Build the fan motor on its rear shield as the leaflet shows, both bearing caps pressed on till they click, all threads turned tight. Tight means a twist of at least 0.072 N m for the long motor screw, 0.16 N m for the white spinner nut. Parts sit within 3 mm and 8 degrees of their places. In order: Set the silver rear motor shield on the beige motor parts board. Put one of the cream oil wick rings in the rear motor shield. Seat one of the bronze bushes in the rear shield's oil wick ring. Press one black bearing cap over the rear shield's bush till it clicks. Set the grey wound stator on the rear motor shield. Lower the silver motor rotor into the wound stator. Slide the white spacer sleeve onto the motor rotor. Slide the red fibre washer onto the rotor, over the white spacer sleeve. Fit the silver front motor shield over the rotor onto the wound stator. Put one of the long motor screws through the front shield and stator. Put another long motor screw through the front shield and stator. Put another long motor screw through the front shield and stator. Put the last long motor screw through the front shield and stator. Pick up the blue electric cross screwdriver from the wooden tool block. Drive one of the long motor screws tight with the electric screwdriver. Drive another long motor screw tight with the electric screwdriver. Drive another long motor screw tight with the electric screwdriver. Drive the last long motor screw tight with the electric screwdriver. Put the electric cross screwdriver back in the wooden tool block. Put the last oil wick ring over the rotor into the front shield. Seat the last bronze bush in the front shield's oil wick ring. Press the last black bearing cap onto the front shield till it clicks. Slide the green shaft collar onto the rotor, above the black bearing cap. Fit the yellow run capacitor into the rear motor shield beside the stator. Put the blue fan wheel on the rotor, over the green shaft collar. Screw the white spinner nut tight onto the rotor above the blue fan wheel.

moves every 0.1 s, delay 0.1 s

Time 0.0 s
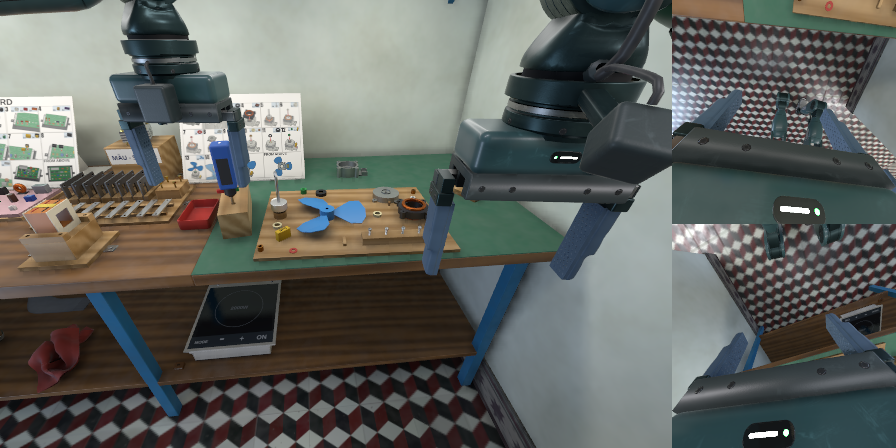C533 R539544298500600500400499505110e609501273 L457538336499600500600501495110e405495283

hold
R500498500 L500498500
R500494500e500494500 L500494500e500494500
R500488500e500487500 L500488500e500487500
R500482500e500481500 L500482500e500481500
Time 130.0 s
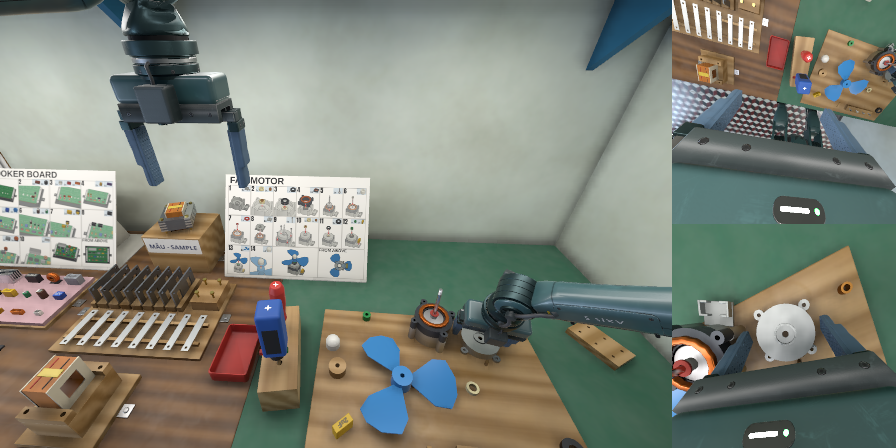C533 R582640348510594533596500470094e617548281 L457539336499600500600501495110e405495283

hold
hold
R500500500500500499476
hold
hold
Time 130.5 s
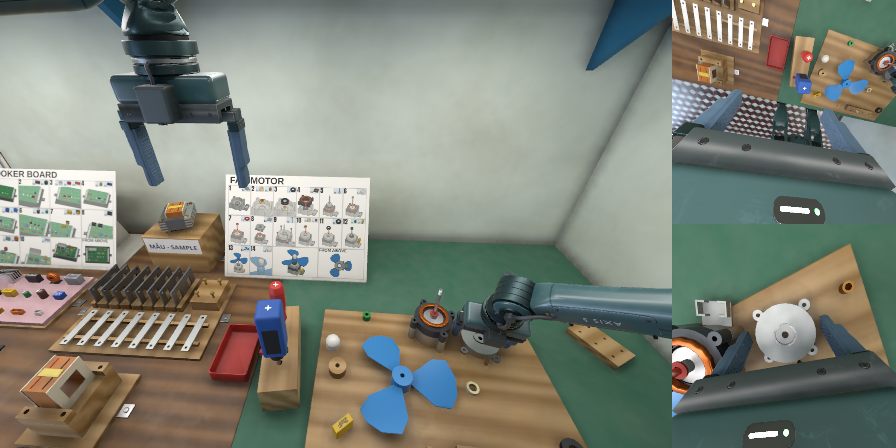C533 R582640348510594533595500470092e616548281 L457539336499600500600501495110e405495283

hold
R500500500
hold
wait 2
R500487500
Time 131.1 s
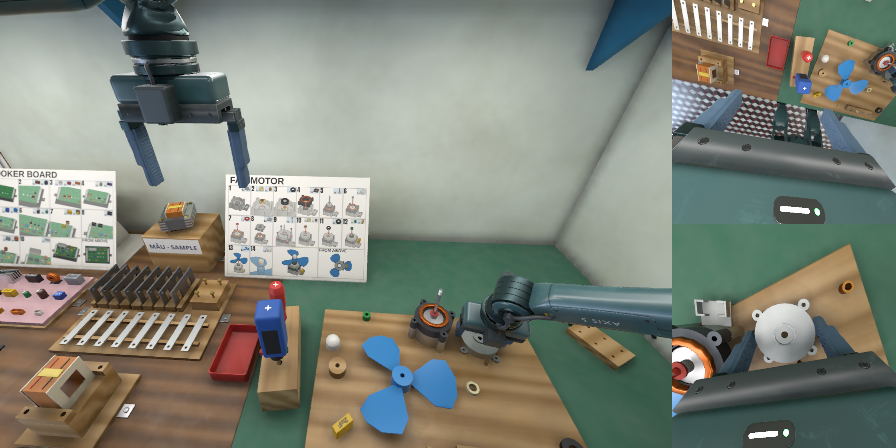C533 R582640348511594533595500470079e616548281 L457539336499600500600501495110e405495283

R500473500
R500460500500500501500e509478493
R499452499
R499449499
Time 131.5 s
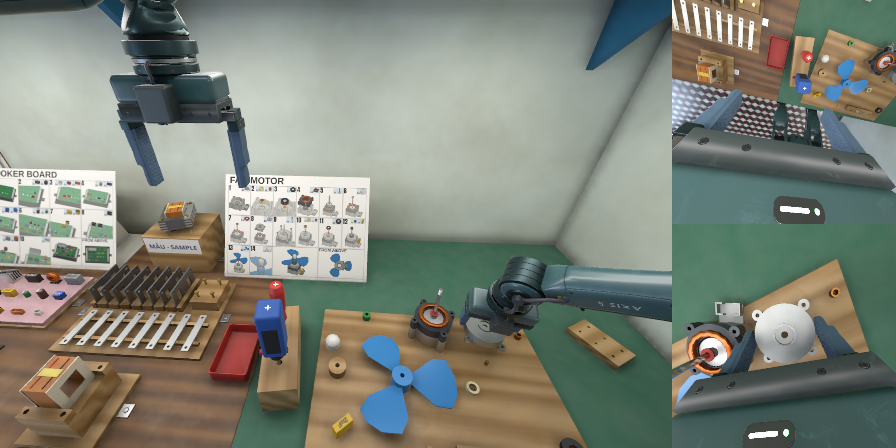C533 R582627348510594533596500470079e619542279 L457538336499600500600501495110e405495283

R498450499
R495454499499501500500
R489459499499503500500
R479468498500505500500e491483508
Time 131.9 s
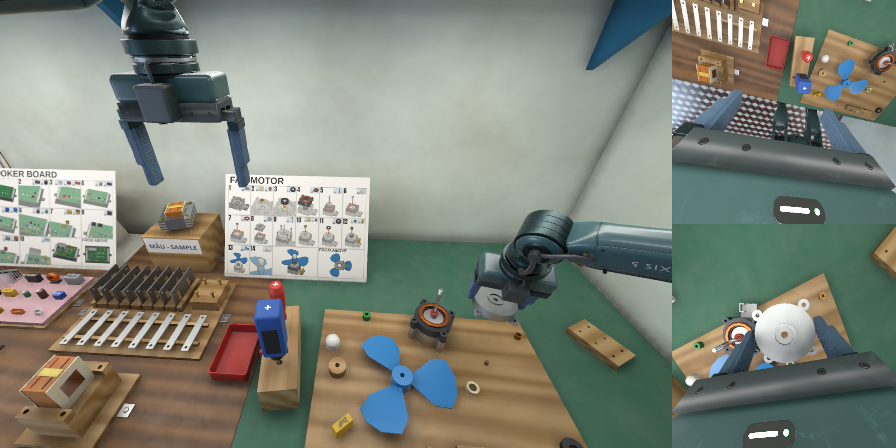C533 R581606348511594533595500469079e621534275 L457538336499600500600501495110e405495283

R469477498500507500500
R460487497500510500500
R453493496500512500500
R451497496500512499500
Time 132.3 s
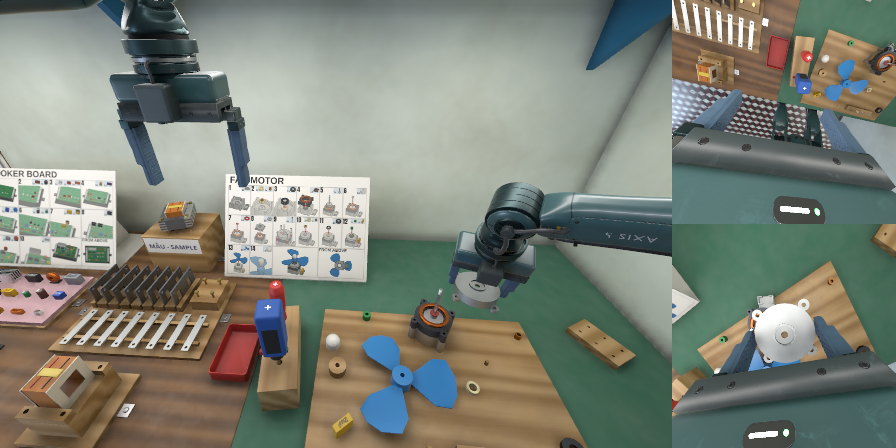C533 R566598346514594531591500458079e616528281 L457538336499600500600501495110e405495283

R455500496501511500500
R470508497501507500500
R487515499500503500500
R497514500
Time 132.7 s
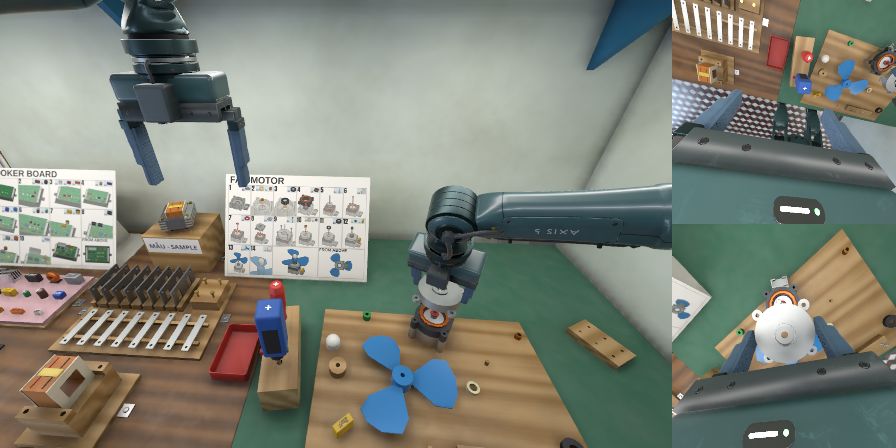C533 R551600345519594529584500446079e603528291 L457538336499600500600501495110e406495283

R499508500
R500503501
hold
hold
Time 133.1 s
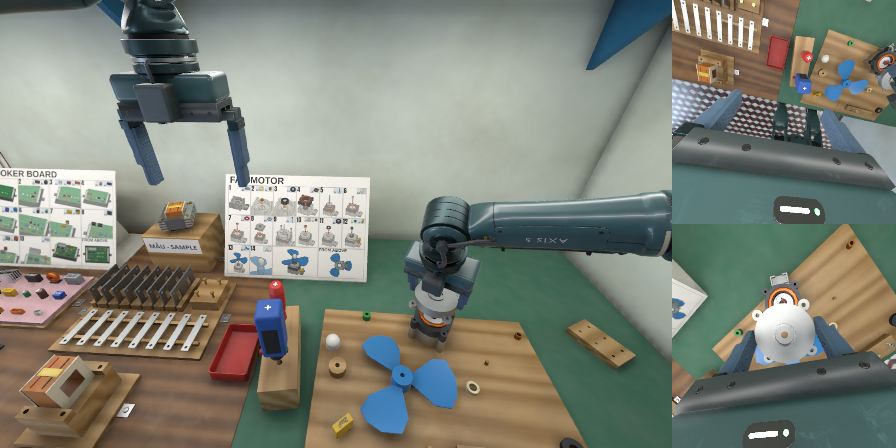C533 R550603345519594529584500446079e602530293 L457538336499600500600501495110e405495283

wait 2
R502499502
R504500505500501500500e499497500
R506500508
R506500510
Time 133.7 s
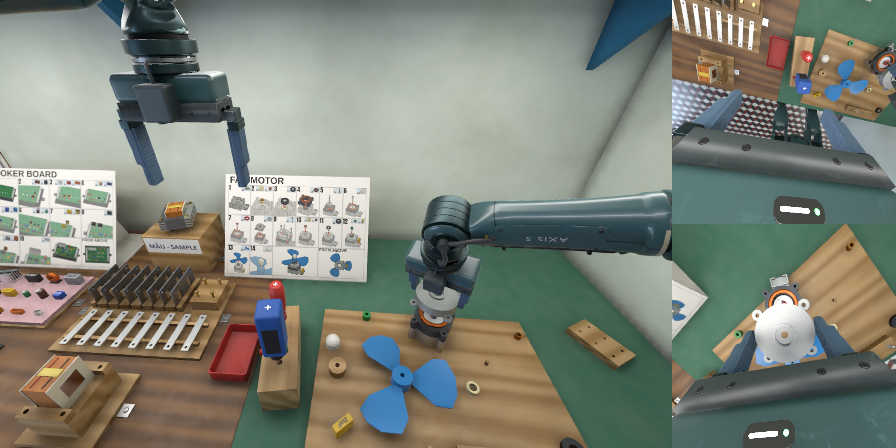C533 R551603346519594528584500445079e602529293 L457538336499600500600501495110e405495283

R507499512
R507500511
R507500511
R507500510
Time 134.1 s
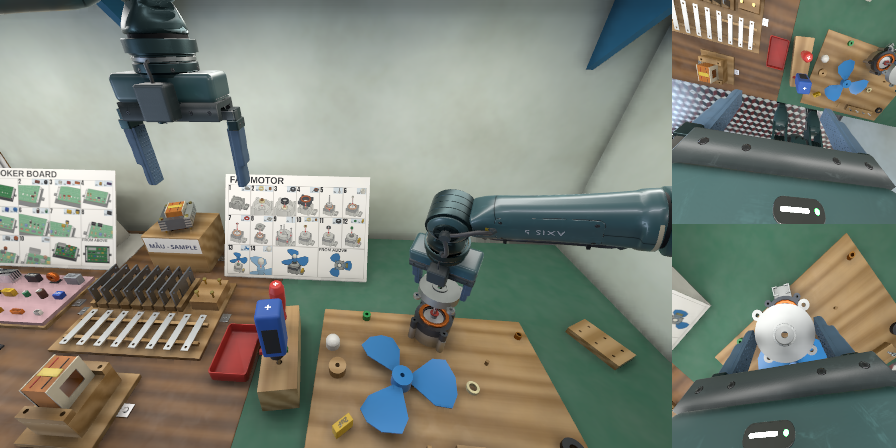C533 R554603351519594528584500445079e602530293 L457538336499600500600501495110e405495283

R505503509
R504506507
R503508504
R501507501
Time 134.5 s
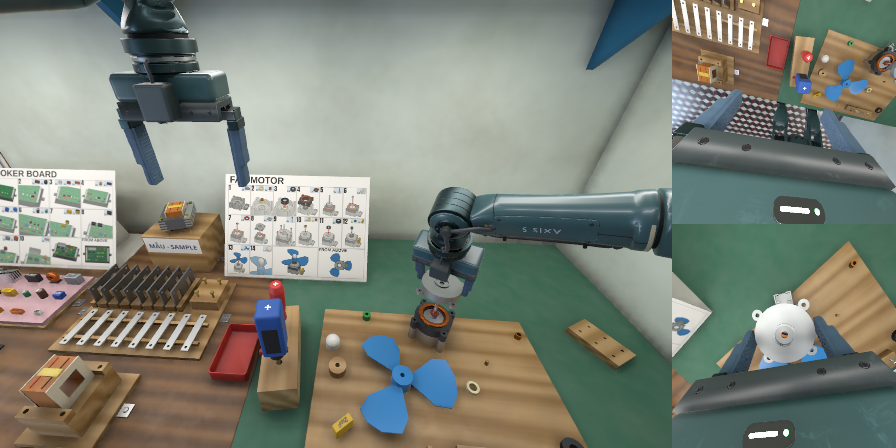C533 R557605355519594528584500445079e601532293 L457538336499600500600501495110e405495283

R500505500
hold
R500501500
hold
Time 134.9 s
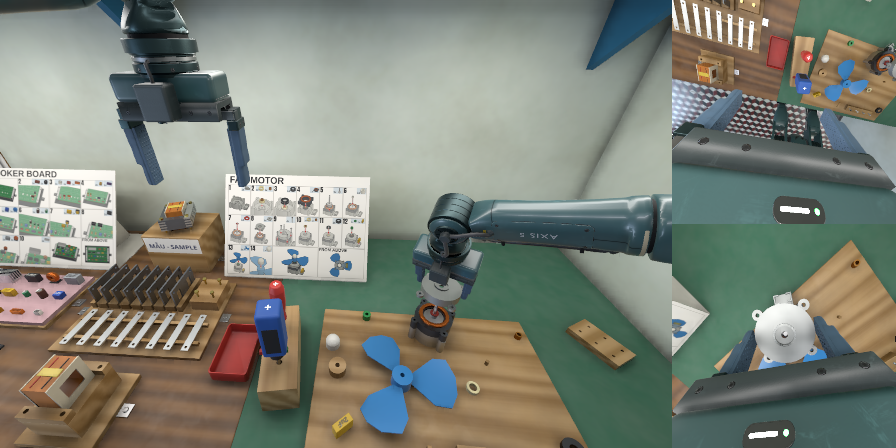C533 R557607355519594528584500445079e601532293 L457538336499600500600501495110e405495283

hold
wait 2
R500501500
R500502500
R500504500
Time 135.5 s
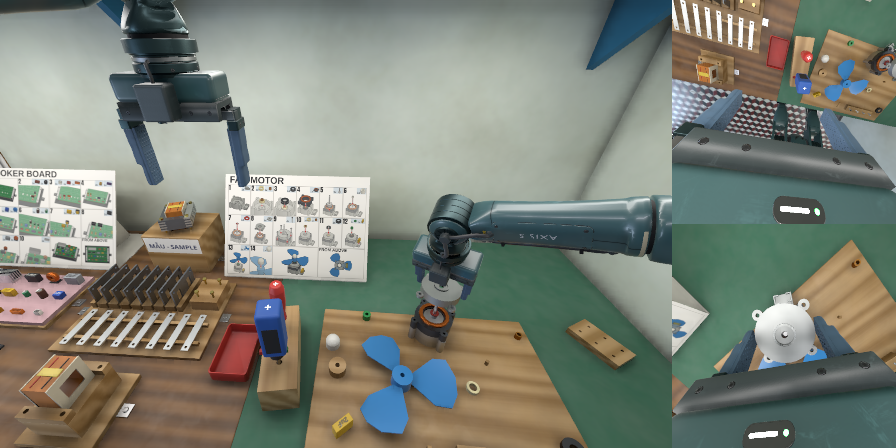C533 R557608355519594528584500445079e601532293 L457538336499600500600501495110e405495283

R499505500
R500505500
R500504500
R500504500
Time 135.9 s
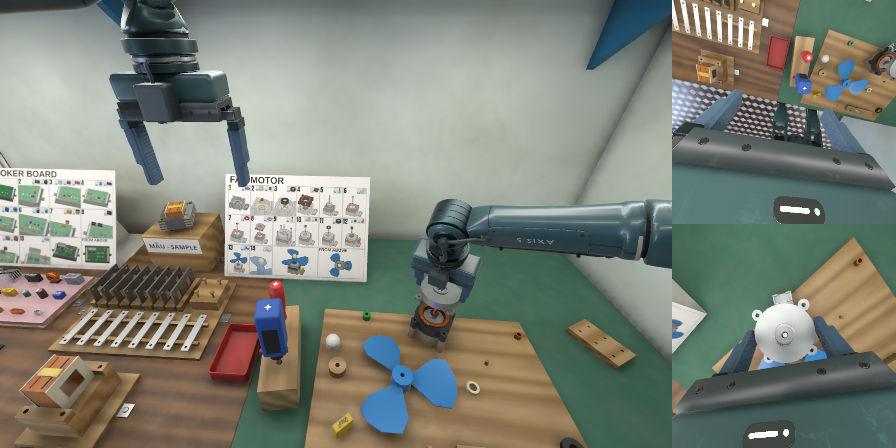C533 R557610355519594528584500445079e601534294 L457538336499600500600501495110e405495283

R500504500
R500504500
R500504500
R500504500
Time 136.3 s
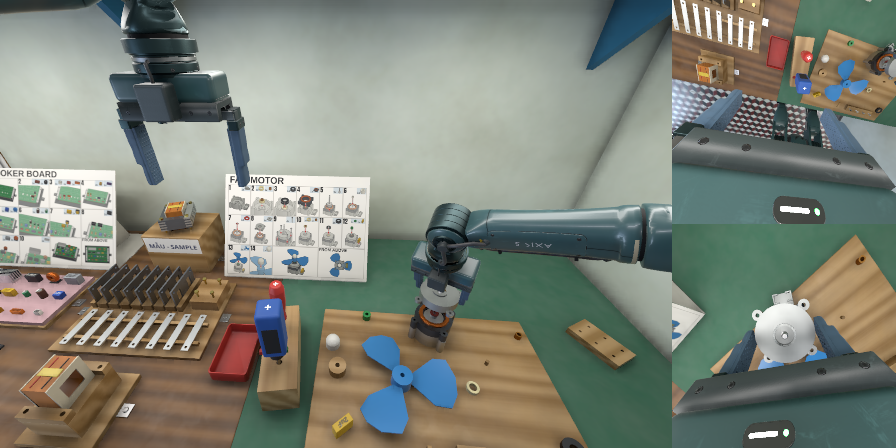C533 R557612355519594529584500445079e601535294 L457538336499600500600501495110e405495283

R500500500
hold
hold
hold
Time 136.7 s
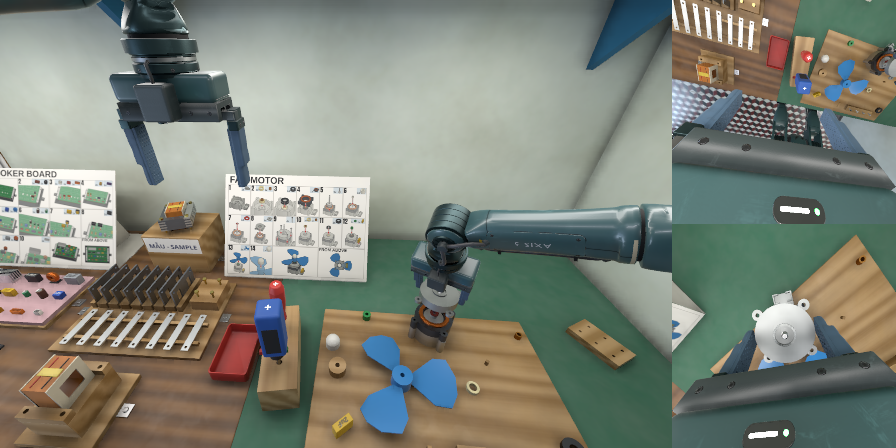C533 R557612355519594528584500445079e601535294 L457538336499600500600501495110e405495283

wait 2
R500500499499500498500
R501501499498500496500
R500501500502500497500
R500501501506500501500
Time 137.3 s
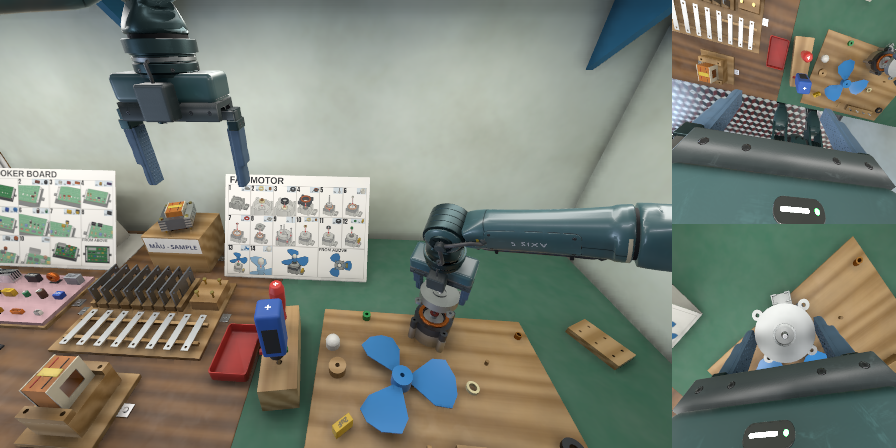C533 R557612355522594527584497445079e599534295 L457538336499600500600501495110e405495283

R500502501505500505500
R500502500500500508500
R499502499494500505500
R499502498492500501500
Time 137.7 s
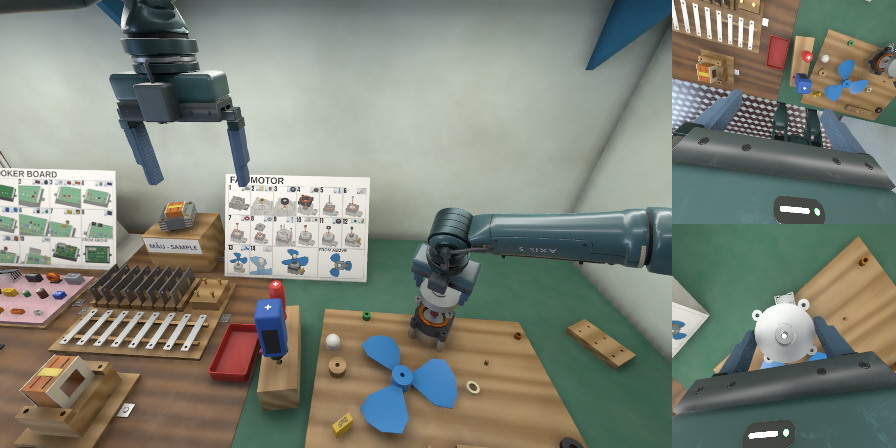C533 R557611355517593532584504445079e602535293 L457538336499600500600501495110e405495283

R499502499497500498500
R501502500502500497500
R501502500503500498500
hold
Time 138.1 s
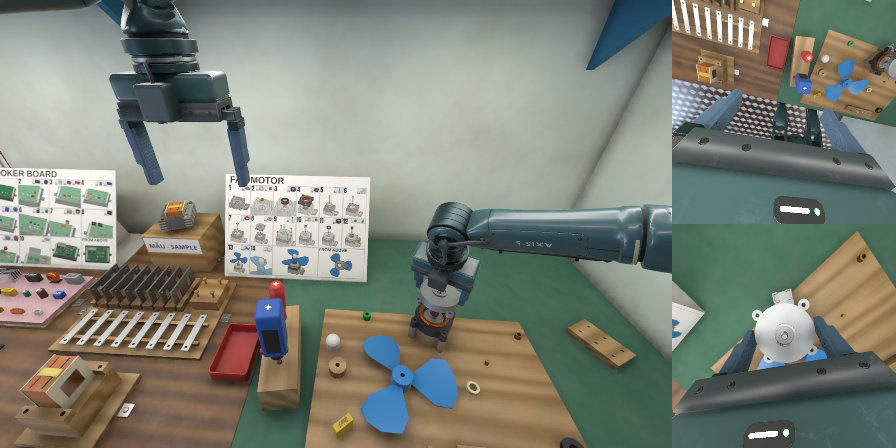C533 R557612355518594528584500445079e601535294 L457538336499600500600501495110e405495283

hold
R501503500497500496500
R502503499496500493500
R501503501502500495500
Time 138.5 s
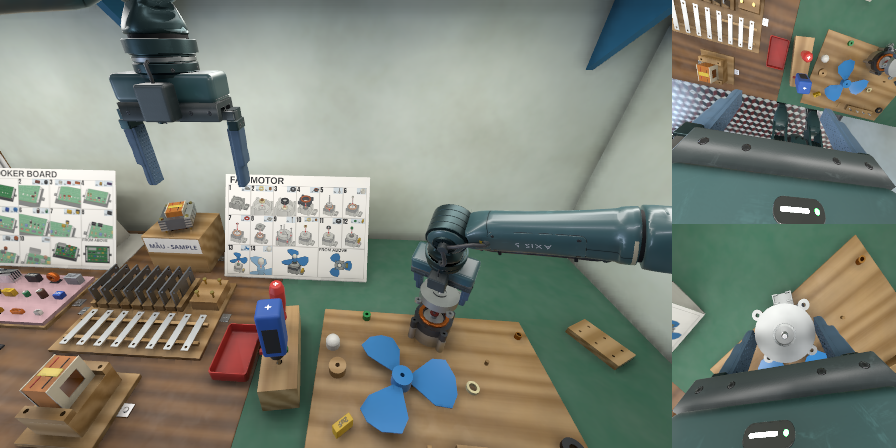C533 R557612355521594528583498445079e600535295 L457538336499600500600501495110e405495283

R501503502509500501500
R499504501507500508500
R498505499500500512500
R499505498492500508500
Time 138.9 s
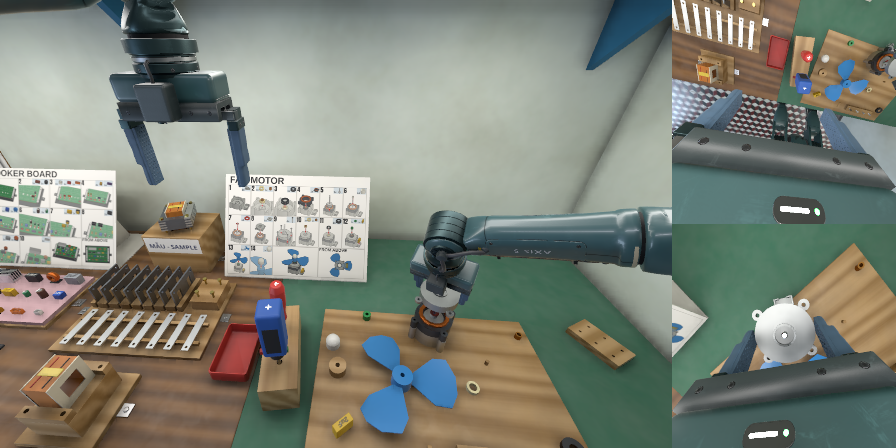C533 R557611356518592534583504445079e603535293 L457538336499600500600501495110e405495283

R500505497488500502500e491499506
R500504499494500497500e490496506
R501504501503499495500
hold
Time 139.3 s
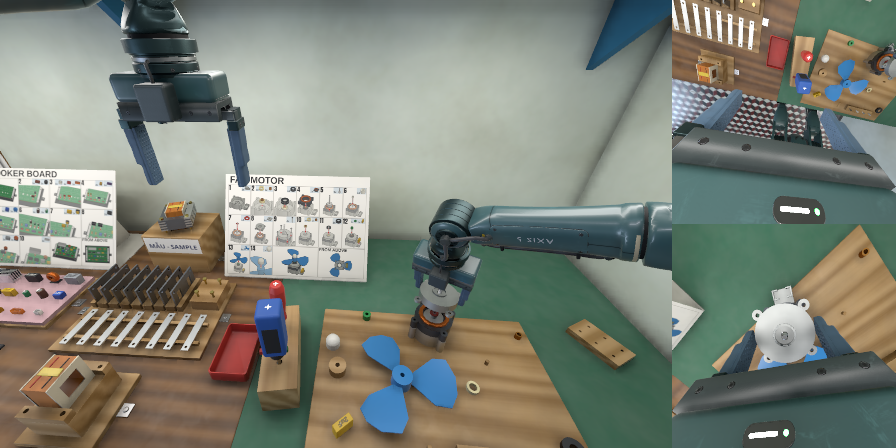C533 R557612355517595526583500445079e601534294 L457538336499600500600501495110e406495283

R500504499502500499500
R500504500
hold
hold
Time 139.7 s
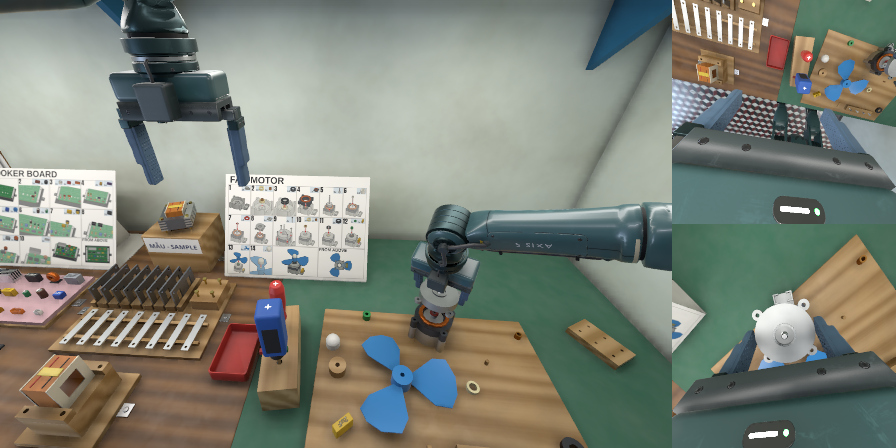C533 R557611355519594529584500445079e601534294 L457538336499600500600501495110e406495283

hold
R501505499496500495500
R502505498494500491500
R502505501503500494500
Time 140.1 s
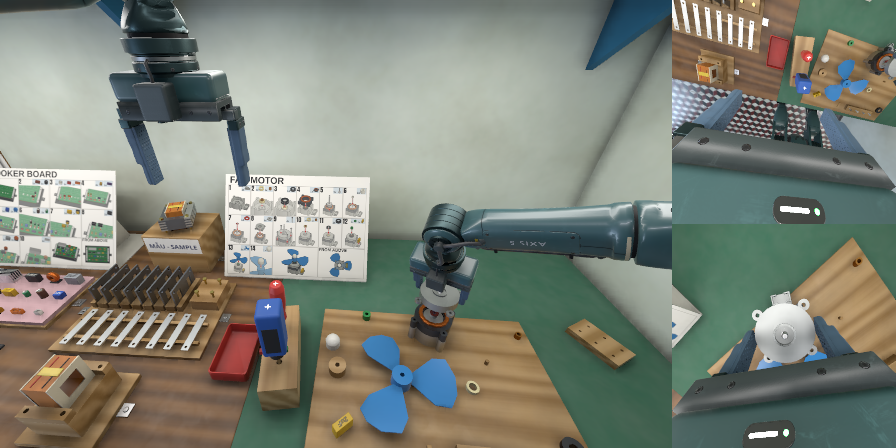C533 R557612355523594527584495445079e599534295 L457538336499600500600501495110e405495283

R501505503513500501500
R499501502510500511500
R496499500500499516500
R497500498489500510500
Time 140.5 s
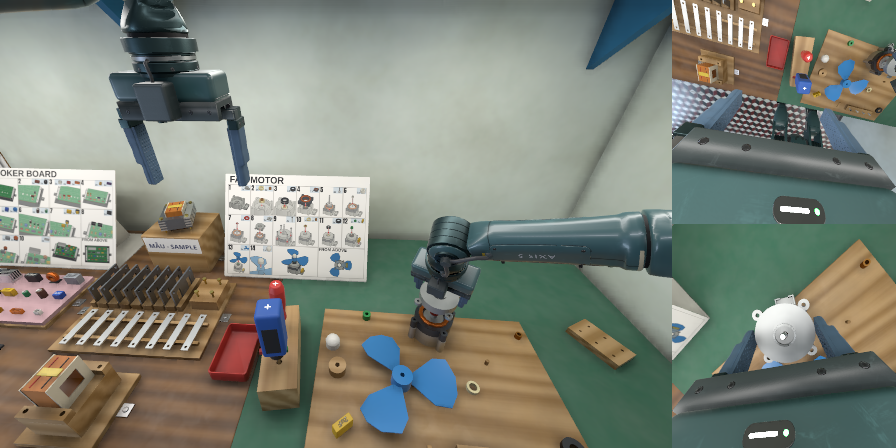C533 R556613356514593535583508445079e603535292 L457538336499600500600501495110e405495283

R499500497484500501500
R499499498493499495500
R500499501505499494500
R501499501507500496500
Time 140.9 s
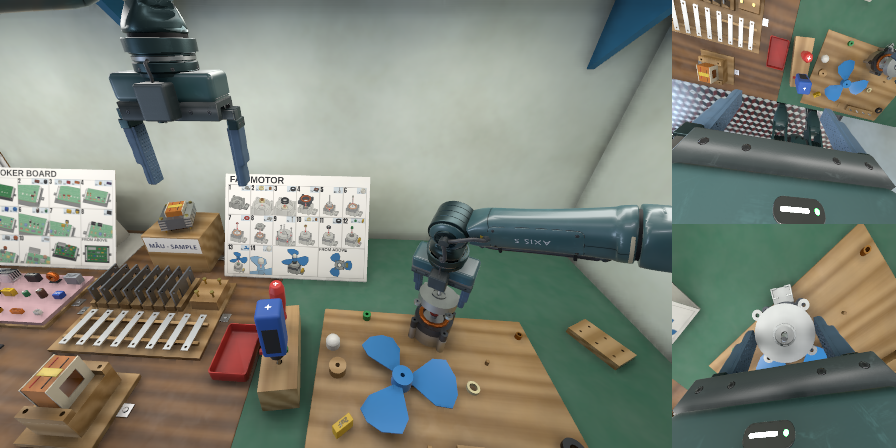C533 R557613355516596524584500445079e601535294 L457538336499600500600501495110e406495283

hold
hold
hold
hold
R501507500500500499500
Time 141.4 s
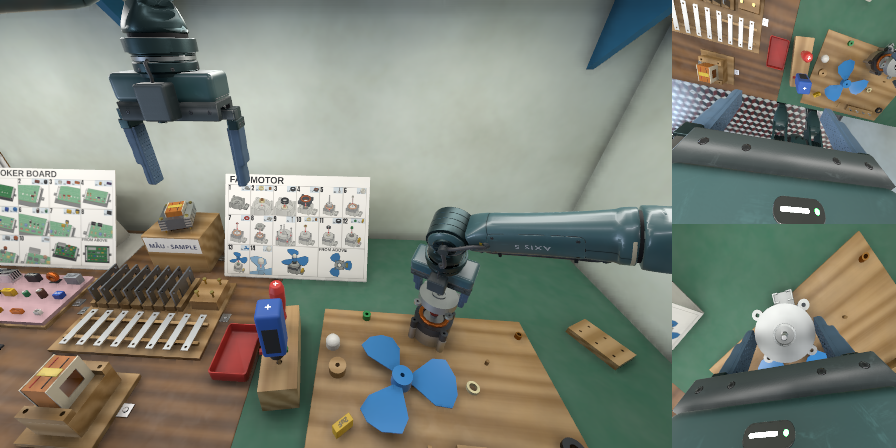C533 R557613355518594528584501445079e601535294 L457538336499600500600501495110e405495283

R501515500
R500522500
R500524501e494508504
R500521500e494508504
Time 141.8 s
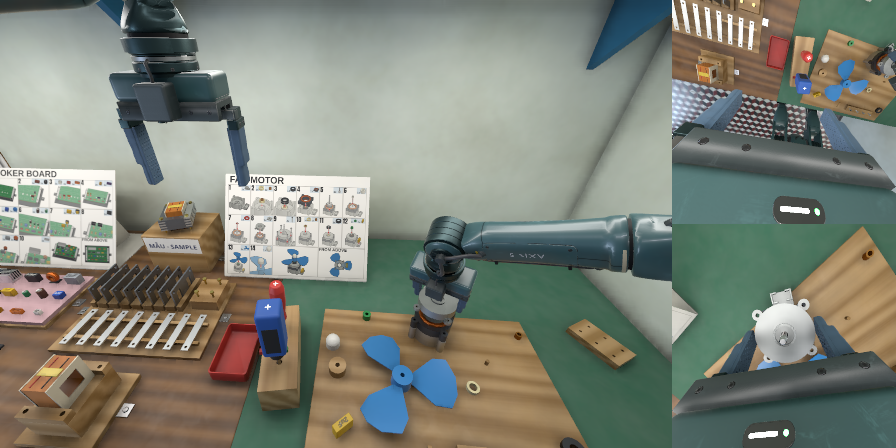C533 R557619355519594528584500445079e600538295 L457538336499600500600501495110e405495283

R500515500501500500500
R500510500
R500506499
hold
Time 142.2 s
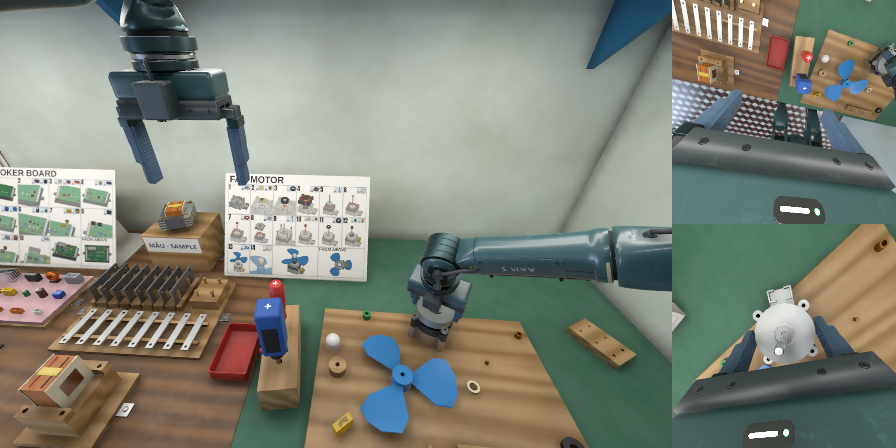C533 R557626355519594529584500445080e598540296 L457538336499600500600501495110e406495283

R500501500
hold
hold
R500501500500500500510
hold
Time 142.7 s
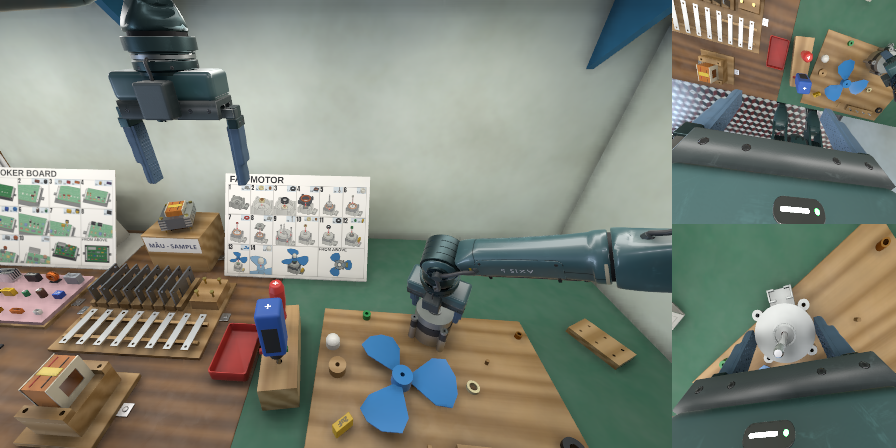C533 R557626355519594529584500445080e598540296 L457538336499600500600501495110e406495283

hold
hold
R500494500
R500485500
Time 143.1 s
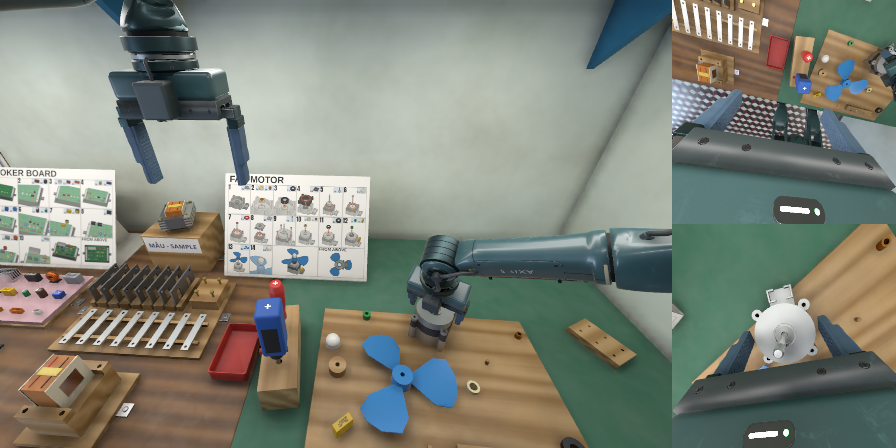C533 R557626355519594529584500445089e598540296 L457538336499600500600501495110e406495283

R496481493499500501460
R488484480497499502460
R480490467495498503460
R474497458494498504460
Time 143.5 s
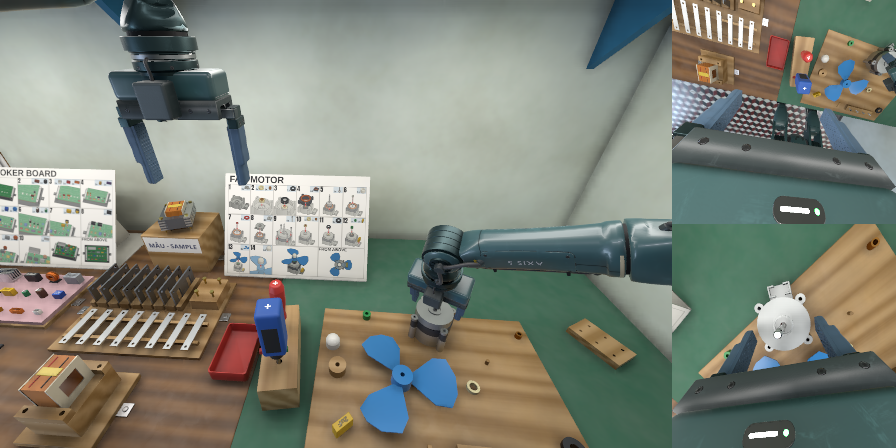C533 R553619349517595527584500446073e600536294 L457538336499600500600501495110e406495283

R475502453493498504460e503497498
R480503452492497504461e505497497
R489503452492497504500e511500493
R498505452493498504500e516503489
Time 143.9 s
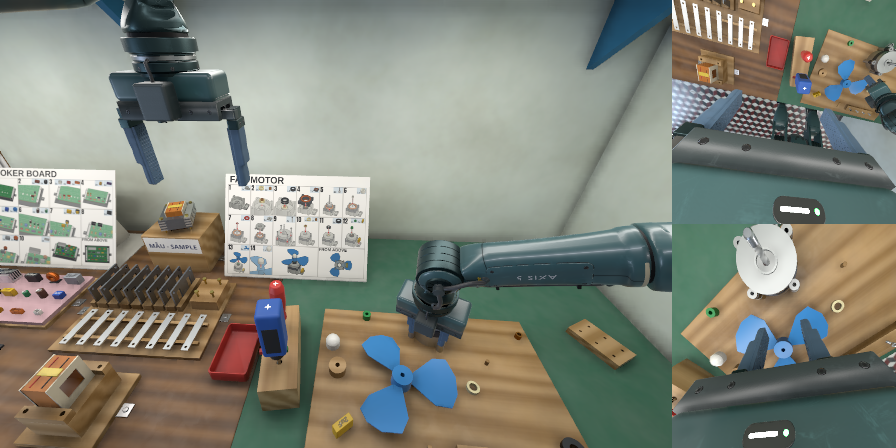C533 R544619332511598519586500449041e602536293 L457538336499600500600501495110e405495283

R507506451493498504500e522503484
R516506452492497504500e527504478
R523508452492497504500e531504472
R526509452492498504500e533504467
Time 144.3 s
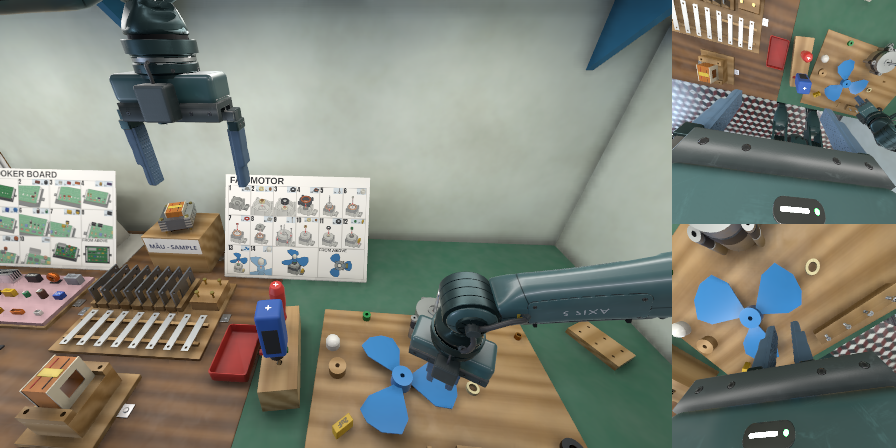C533 R547621311505600509588500452020e611537287 L457538336499600500600501495110e405495283

R521511462494498503500
R512517479
R505518493498500500500
R501513499499500500500
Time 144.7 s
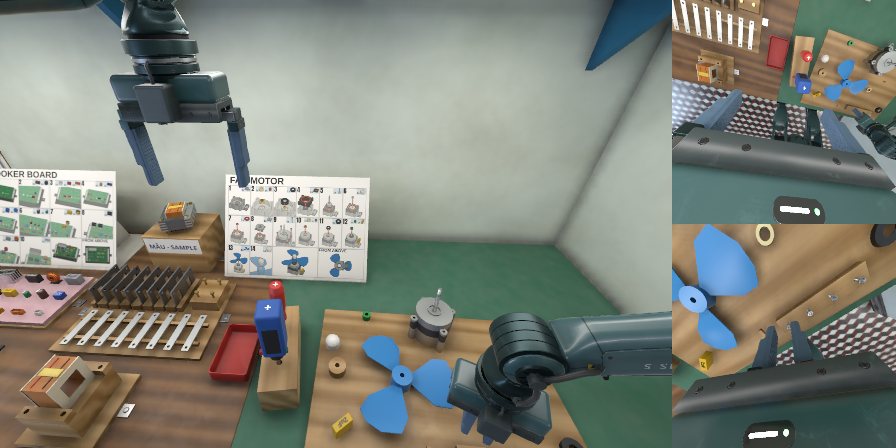C533 R555626295500600501589500455020e621540276 L457538336499600500600501495110e405495283

R500506501
hold
hold
hold
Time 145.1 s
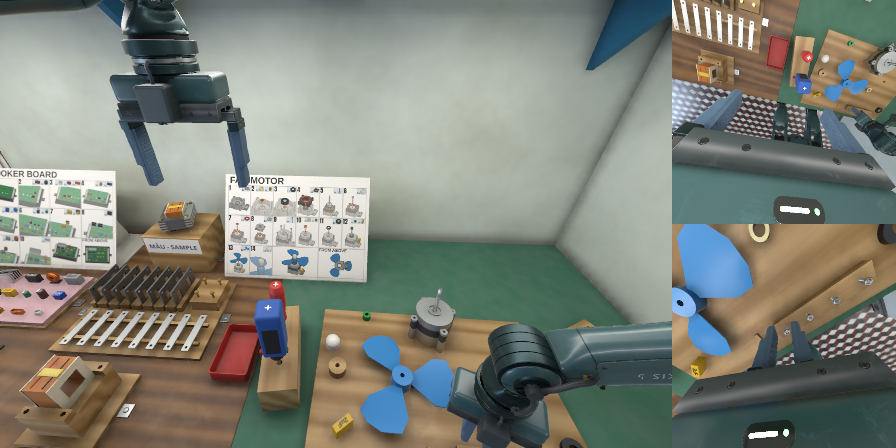C533 R556630295500600500589500455020e621542276 L457538336499600500600501495110e405495283

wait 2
R499503497
R498506494
R499509495
R500510498
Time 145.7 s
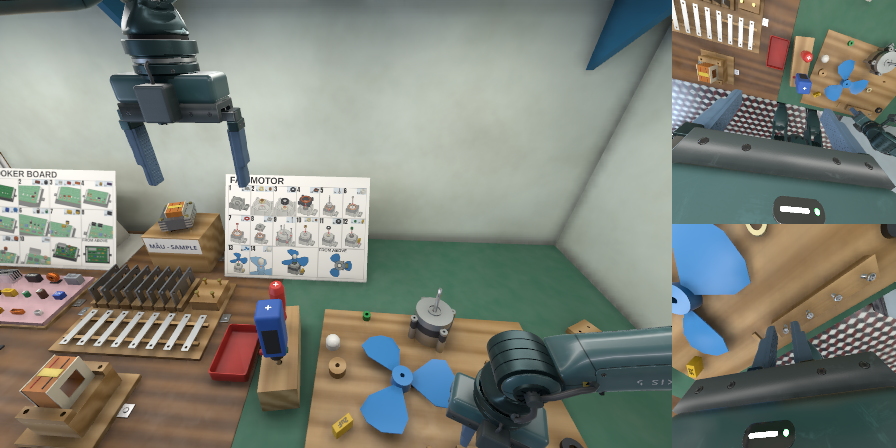C533 R555631293500600500589500455020e621543276 L457538336499600500600501495110e405495283

R500508500
R500505500
hold
hold
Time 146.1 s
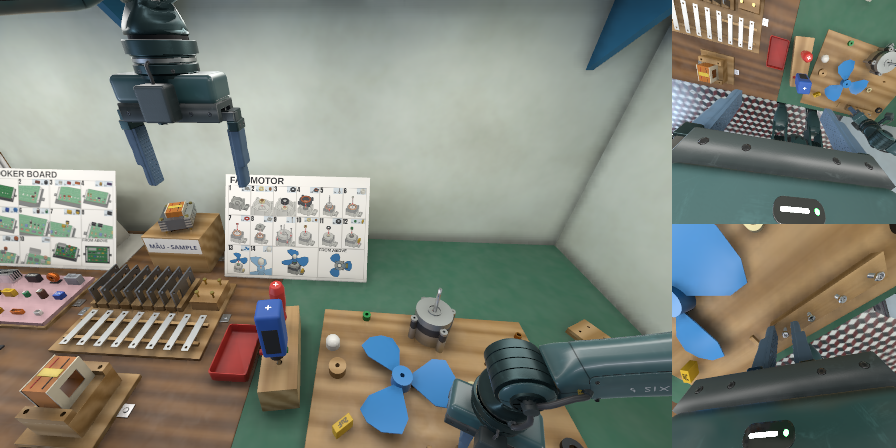C533 R555634293500600500589500455020e620545277 L457538336499600500600501495110e405495283

R500500500500500500480
hold
hold
hold
hold
